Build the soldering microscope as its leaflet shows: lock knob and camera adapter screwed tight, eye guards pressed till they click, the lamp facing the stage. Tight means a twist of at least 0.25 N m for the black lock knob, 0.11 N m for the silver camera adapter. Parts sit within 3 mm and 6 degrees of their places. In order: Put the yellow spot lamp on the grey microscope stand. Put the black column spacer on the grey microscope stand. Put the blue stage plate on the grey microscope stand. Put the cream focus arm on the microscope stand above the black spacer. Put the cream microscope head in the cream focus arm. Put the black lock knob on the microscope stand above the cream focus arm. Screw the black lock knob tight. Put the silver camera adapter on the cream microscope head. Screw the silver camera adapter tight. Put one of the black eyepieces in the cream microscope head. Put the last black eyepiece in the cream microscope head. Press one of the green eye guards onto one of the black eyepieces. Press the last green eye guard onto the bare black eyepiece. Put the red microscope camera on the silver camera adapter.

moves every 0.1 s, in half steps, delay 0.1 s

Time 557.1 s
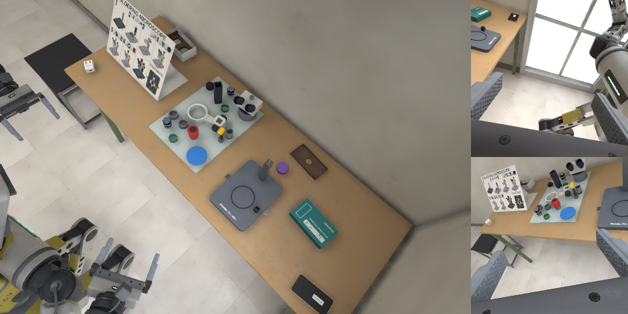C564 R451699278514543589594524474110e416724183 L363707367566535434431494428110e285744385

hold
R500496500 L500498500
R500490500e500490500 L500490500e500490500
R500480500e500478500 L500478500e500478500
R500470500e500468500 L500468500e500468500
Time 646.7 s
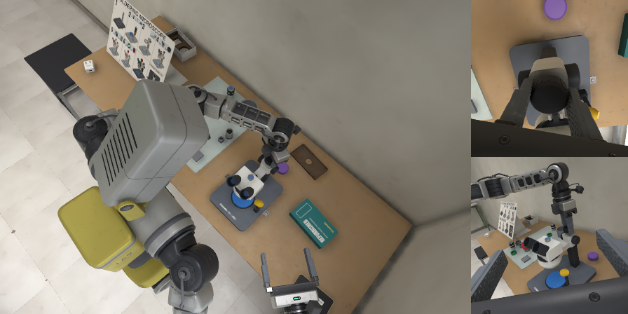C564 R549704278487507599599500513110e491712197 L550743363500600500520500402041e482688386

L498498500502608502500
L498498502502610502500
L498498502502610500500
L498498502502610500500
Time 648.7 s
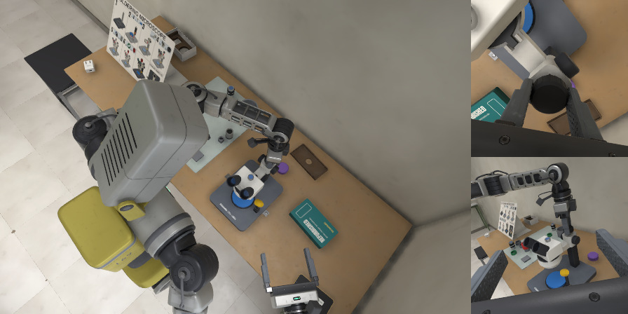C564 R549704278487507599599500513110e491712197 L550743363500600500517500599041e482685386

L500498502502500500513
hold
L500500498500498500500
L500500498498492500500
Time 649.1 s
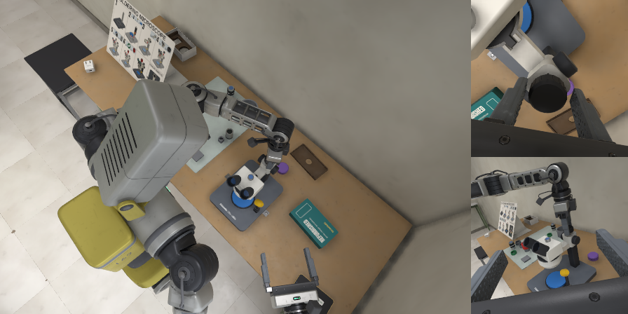C564 R549704278487507599599500513110e491712197 L550743364500600501517499599054e482685386

L500500498500454500500
L500500500500412500500
L500500500500394500500e502510498
L500500500500390500500
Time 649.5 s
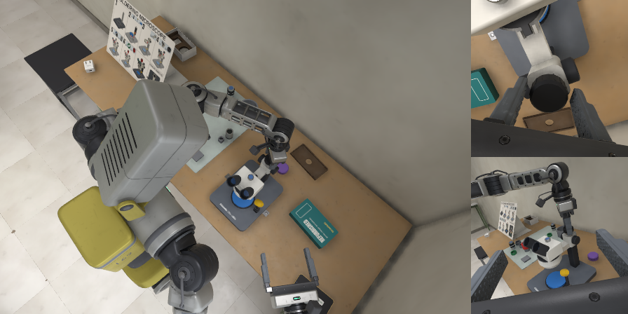C564 R549704278487507599599500513110e491712197 L550743364500600501462499593054e482686386

L500502498500390500500
L500500500500392498500
L500500500500392498500
L500500500500390500500
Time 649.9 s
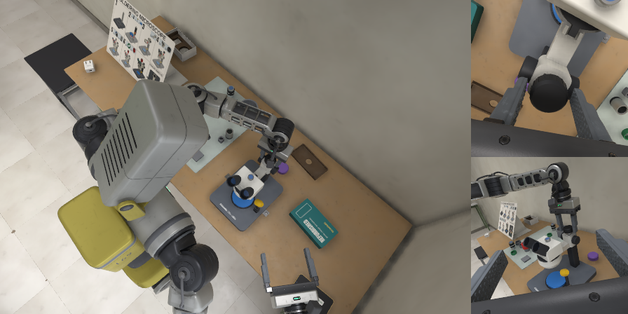C564 R549704278487507599599500513110e491712197 L550743364500600500406500535054e482687386

L500500500500390500500
L500500500500390500500
L500500500500390500500
L500500500500392500500
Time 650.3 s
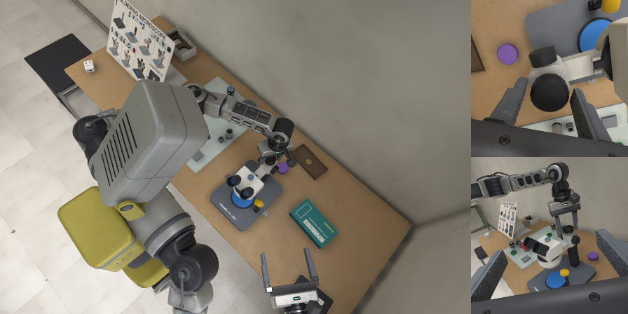C564 R549704278487507599599500513110e491712197 L550743364499600500412500453054e482687386

L500500500500392500500
L500500500502390500500
L500500500502390498500
L500500500500392498500
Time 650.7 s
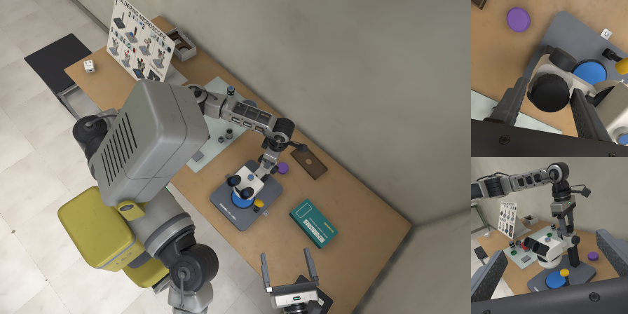C564 R549704278487507599599500513110e491712197 L550743363499600501465501406054e482687385

L500500500500390500500
L500500500500390500500
L500500498500392500500
L500500500500392500500
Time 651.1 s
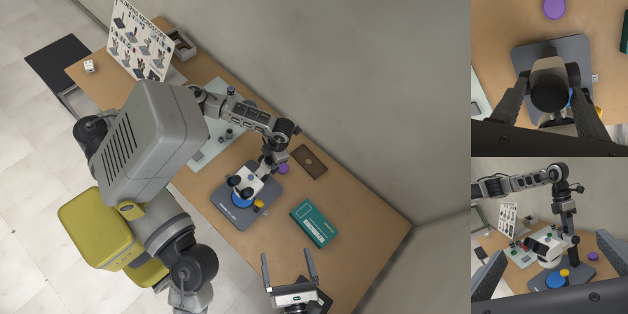C564 R549704278487507599599500513110e491712197 L550743363499600500555501416054e482688386

L500500500500390500500e500512498
L500500500500390498500
L500500500502390500500
L500500500500390500500
